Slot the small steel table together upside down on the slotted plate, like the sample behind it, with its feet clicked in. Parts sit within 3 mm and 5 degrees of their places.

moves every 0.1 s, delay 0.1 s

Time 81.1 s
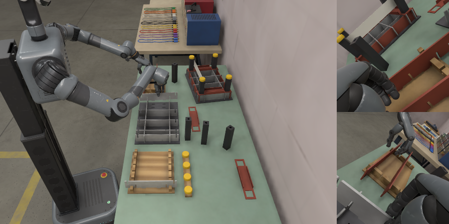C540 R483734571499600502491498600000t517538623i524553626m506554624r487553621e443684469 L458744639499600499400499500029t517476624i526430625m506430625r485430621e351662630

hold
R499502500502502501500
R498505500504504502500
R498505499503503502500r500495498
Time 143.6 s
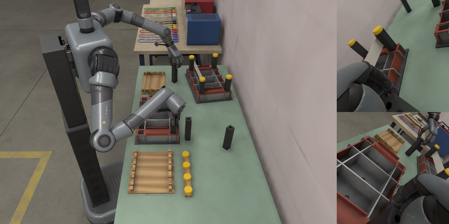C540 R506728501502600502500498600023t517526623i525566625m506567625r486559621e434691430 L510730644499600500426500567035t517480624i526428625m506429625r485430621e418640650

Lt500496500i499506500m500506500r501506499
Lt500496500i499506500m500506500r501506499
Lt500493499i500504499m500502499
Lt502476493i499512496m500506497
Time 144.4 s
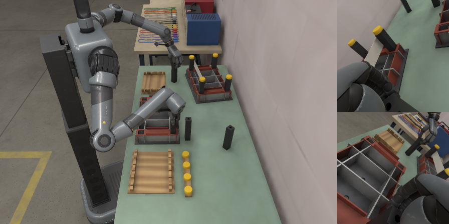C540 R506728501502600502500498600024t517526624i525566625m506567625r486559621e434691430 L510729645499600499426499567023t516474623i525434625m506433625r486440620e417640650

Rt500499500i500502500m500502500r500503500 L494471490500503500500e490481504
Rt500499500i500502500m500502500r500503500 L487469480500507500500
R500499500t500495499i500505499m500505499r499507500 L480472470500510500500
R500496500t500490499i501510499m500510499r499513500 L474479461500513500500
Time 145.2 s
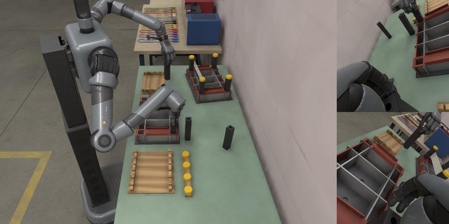C540 R506724501502600502500498600053t517512623i527581625m506581625r485580621e435690429 L495712623499600500445499583023t515474623i525435625m506433625r486442620e404627652

R530479493500511500500 L471491456500515501500
R542488490500515501500 L471491456500514500500
R549497489500517501500 L471491456499514500500
R551501489500518500500 L471491456499515500500e498494499
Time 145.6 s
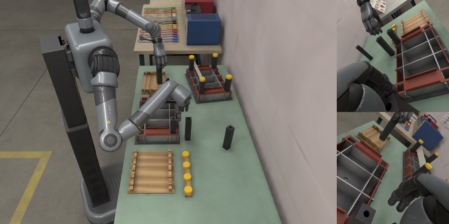C540 R518715499501600502514498599055t517511623i527582625m506582625r484582621e443691430 L483707604499600500464499593023t516474623i525435625m506434625r486442620e400624652

R552502489500519499500 L470492456500515501500e502494499
R551507489500519500500 L470494456500514501500e503497500
R548512489500517500500 L472497459500513501500e507501500
R536510492500513499500 L480500471499510500500e506502500
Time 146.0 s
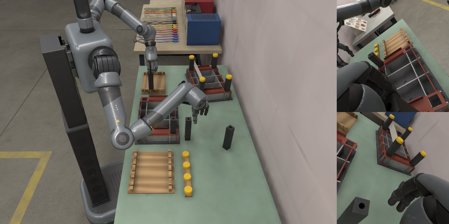C540 R540716494500600502540499592054t517511623i527582625m506582625r484582621e455692434 L470704586499600500485499599023t516474623i525435625m506434625r486442620e400622652

R525504495500509499500 L489502483499506500500e508499499
R519501496499507499500 L493502489499504500500e511488497
R518500496499507499500 L493502487499504500500e519474493
R518501496500507500500 L493502487499504500500e525461487
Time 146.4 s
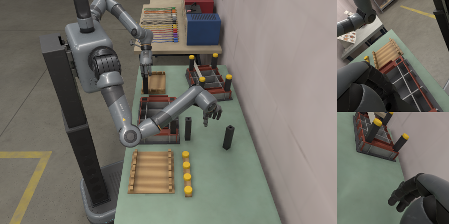C540 R552719492500600501553499585054t517511623i527582625m506582625r484582621e461692438 L464705576499600500496500600023t516474623i525435625m506434625r486442620e403620652

R527501494500509500500 L495505492500502500500e522465487
R538501491500513500500 L498511497501501500500e517485492
R541501491500514500500 L499511500
R536500494500513500500 L499506501
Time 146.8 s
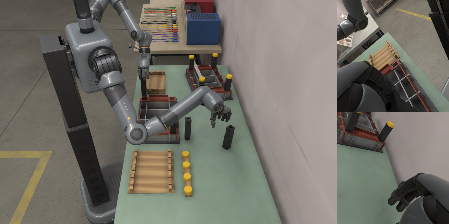C540 R564720489499600501565500576054t517511623i527582625m506582625r484582621e468691441 L461708573499600500500500600023t516474623i525435625m506434625r486442620e413608647

R528500495500511499500
R521500495500508499500
R513500496500505499500
R506499498
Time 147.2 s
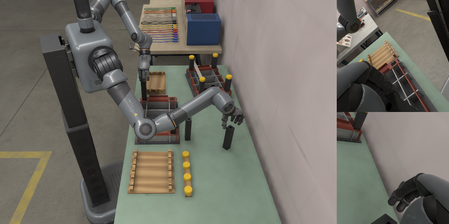C540 R577720487499600501576500565054t517511623i527582625m506582625r484582621e476689446 L461710573499600500500500600023t516474623i525435625m506434625r486442620e414609647

hold
hold
hold
hold
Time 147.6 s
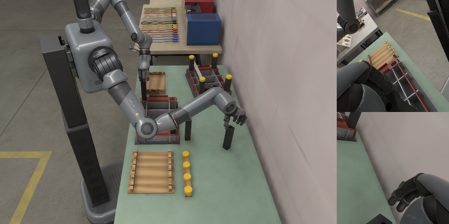C540 R579720486500600501577499563054t517511623i527582625m506582625r484582621e477689446 L461710573499600500500500600023t516474623i525435625m506434625r486442620e414609647

L499504500500498499500
L498508500500497499500
L498507500
L499505500t508462484m500516493
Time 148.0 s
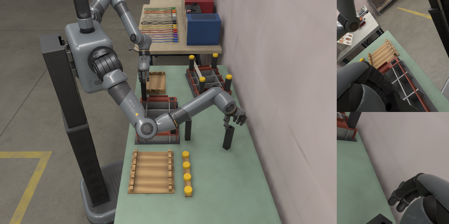C540 R579720486500600501577499563054t517511623i527582625m506582625r484582621e477689446 L461712573500600500498500600023t516474623i525435625m506434625r486442620e414609647

L500503500
L500503500
L500504500
L499505500
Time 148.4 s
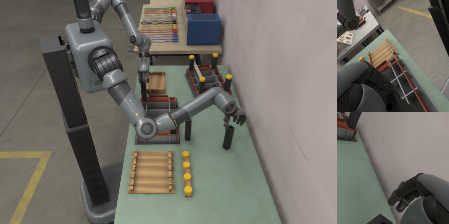C540 R579720486500600501577499563054t517511623i527582625m506582625r484582621e477689446 L461714573500600500497500600023t519475623i525435625m506435625r486442620e415610647

L499503500
L499503499
L499505499
L499506500t505461483
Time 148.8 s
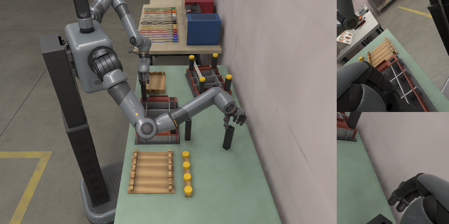C540 R579720486500600501577499563054t517511623i527582625m506582625r484582621e477689446 L461715573500600500497500600023t519475623i525435625m506435625r486442620e416611647

hold
hold
L499498500500500500500
L499491500
L500490500
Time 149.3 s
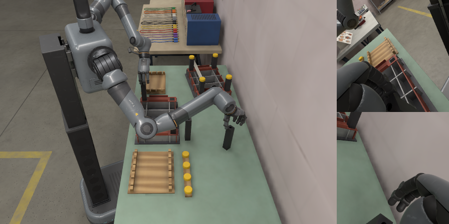C540 R579720486500600501577499563054t517511623i527582625m506582625r484582621e477689446 L461715573500600500497500600023t518475623i525435625m506435625r486442620e415611647

hold
L500498499
Le503496498
hold
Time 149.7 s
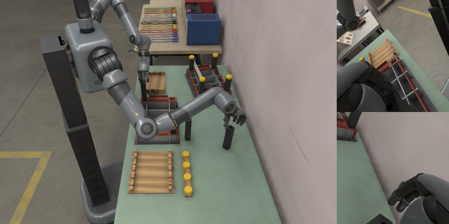C540 R579720486500600501577499563054t517511623i527582625m506582625r484582621e477689446 L461712573500600500497500600023t518475623i525435625m506435625r486442620e414610648

Lt504461483
hold
L500499501501503500500
L500499501501505501500
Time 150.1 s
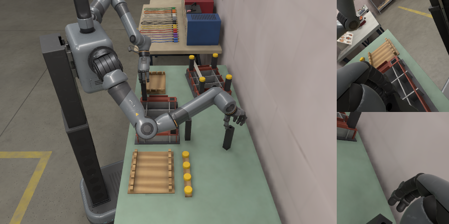C540 R579720486500600501577499563054t517511623i527582625m506582625r484582621e477689446 L461712573500600500497500600023t517475623i525435625m506434625r486442620e414609647

L500500500
L500501499
L500502500
L499503500
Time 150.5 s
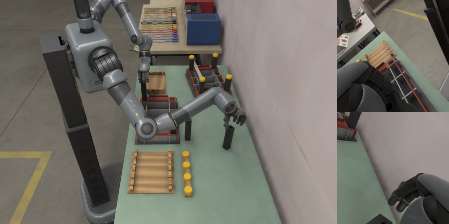C540 R579720486500600501577499563054t517511623i527582625m506582625r484582621e477689446 L461713573499600501502499600023t517475623i525435625m506434625r486442620e416610647

L499504500
L500505500
L501503500
L502500500
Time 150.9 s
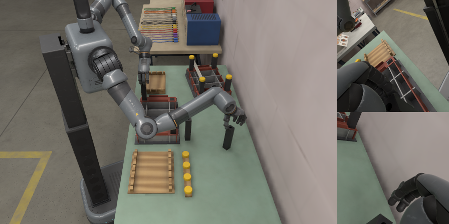C540 R579720486500600501577499563054t517511623i527582625m506582625r484582621e477689446 L461715573499600501502499600023t517475623i525435625m506434625r486442620e417611647

L501499500
L499499501
L498499501
L498499500
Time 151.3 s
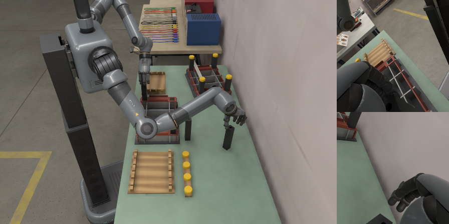C540 R579720486500600501577499563054t517511623i527582625m506582625r484582621e477689446 L461715573499600501502499600023t517475623i525435625m506434625r486442620e417611647

hold
L499500499
L499500498
L500500498
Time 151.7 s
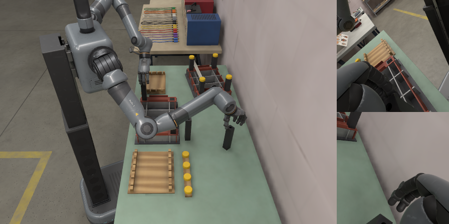C540 R579720486500600501577499563054t517511623i527582625m506582625r484582621e477689446 L461715573499600501502499600023t517475623i525435625m506434625r486442620e417611647

hold
L501499500
hold
L500500500
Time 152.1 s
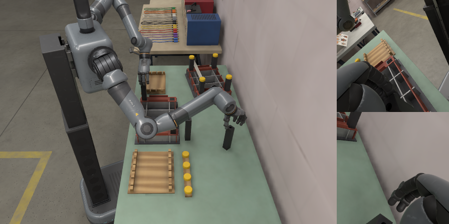C540 R579720486500600501577499563054t517511623i527582625m506582625r484582621e477689446 L461715573499600501502499600023t517474623i525435625m506434625r486442620e417611647

L499501500
L499503500
hold
hold
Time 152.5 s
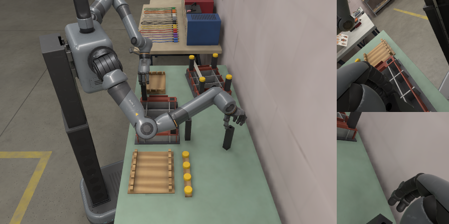C540 R579720486500600501577499563054t517511623i527582625m506582625r484582621e477689446 L461716573499600501502499600023t517475623i525435625m506434625r486442620e417611647

hold
L500495500
L499488500
L499488500
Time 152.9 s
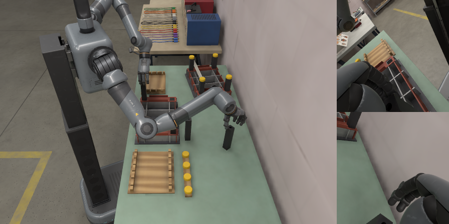C540 R579720486500600501577499563054t517511623i527582625m506582625r484582621e477689446 L461714573499600501502499600023t517474623i525435625m506434625r486442620e417611647

hold
hold
hold
L501499500500499500500
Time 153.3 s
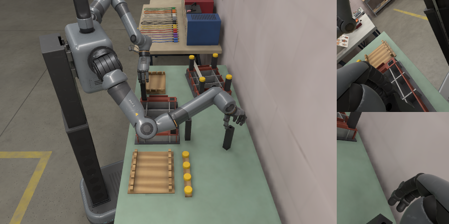C540 R579720486500600501577499563054t517511623i527582625m506582625r484582621e477689446 L460712573499600501502499600023t517474623i525435625m506434625r486442620e415610647

L502499500500498500500
L501500500500498500500
L500502500
L499503500
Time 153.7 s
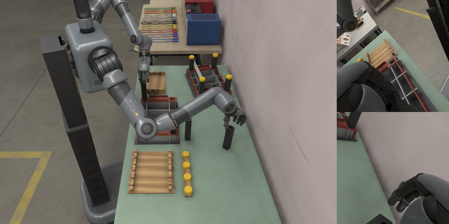C540 R579720486500600501577499563054t517511623i527582625m506582625r484582621e477689446 L461712573499600501500499600023t517474623i525435625m506434625r486442620e415610647

L499504500
L500505500e504500499
L500504500e505500498
L501502500e503500499
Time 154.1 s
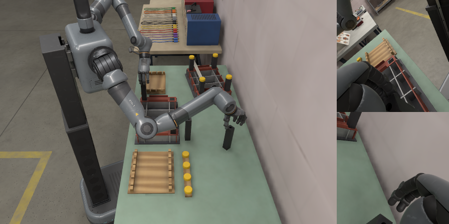C540 R579720486500600501577499563054t517511623i527582625m506582625r484582621e477689446 L461715573499600501500499600023t517474623i525435625m506434625r486442620e416611647

L501500500
hold
L499499501
hold
L498500501
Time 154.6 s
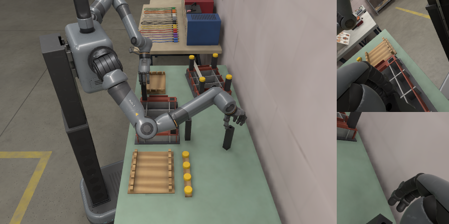C540 R579720486500600501577499563054t517511623i527582625m506582625r484582621e477689446 L461715573499600501500499600023t517474623i525435625m506434625r486442620e417611647

L498500500
L499500499
L500500498
hold
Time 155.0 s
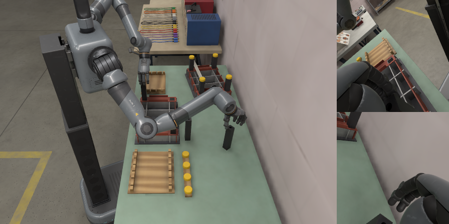C540 R579720486500600501577499563054t517511623i527582625m506582625r484582621e477689446 L461715573499600501499499600023t517474623i525435625m506434625r486442620e417611647

L501500499
hold
hold
L499500500
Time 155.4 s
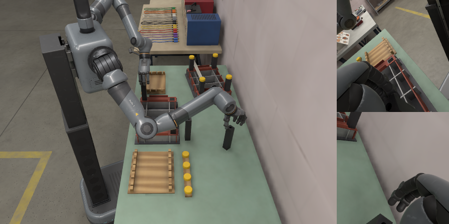C540 R579720486500600501577499563054t517511623i527582625m506582625r484582621e477689446 L461716573499600501499499600023t517474623i525435625m506434625r486442620e417611647

L499502500
L500503500
hold
L499503501
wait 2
L500495500t507462484m500516493
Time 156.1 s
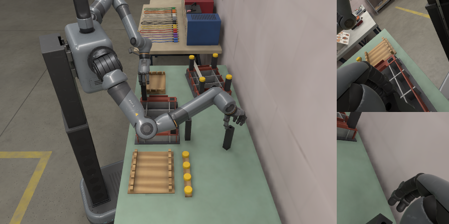C540 R579720486500600501577499563054t517511623i527582625m506582625r484582621e477689446 L461716572499600501499499600023t516474623i525435625m506434625r486442620e417611647

L500488500500500500500
L500489499
hold
L500498499
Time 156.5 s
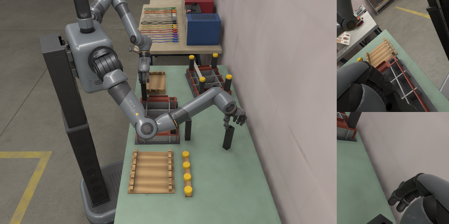C540 R579720486500600501577499563054t517511623i527582625m506582625r484582621e477689446 L461713573499600501499499600023t518474623i525435625m506434625r486442620e415610647

hold
hold
L500499501
L500499502499501500500
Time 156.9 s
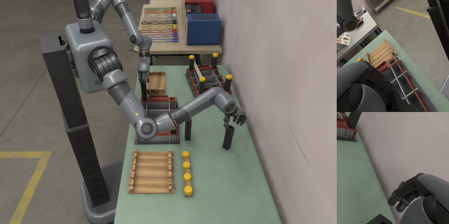C540 R579720486500600501577499563054t517511623i527582625m506582625r484582621e477689446 L461712572499600501499499600023t518474623i525435625m506434625r486442620e415610647

L500500501
L499501501
L500502500
L500504500
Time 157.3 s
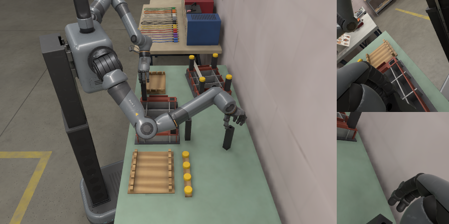C540 R579720486500600501577499563054t517511623i527582625m506582625r484582621e477689446 L461713573499600500500500600023t518474623i525435625m506434625r486442620e415610647

L500505500
L500504500
L500502500
L501500500
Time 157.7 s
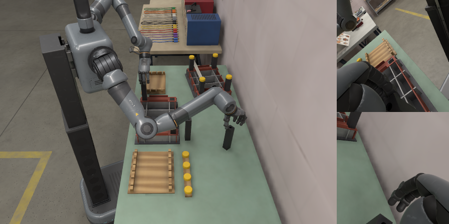C540 R579720486500600501577499563054t517511623i527582625m506582625r484582621e477689446 L461715573499600500500500600023t518474623i525435625m506434625r486442620e416611647

hold
L499499501
L498500501e500497499
L498500500
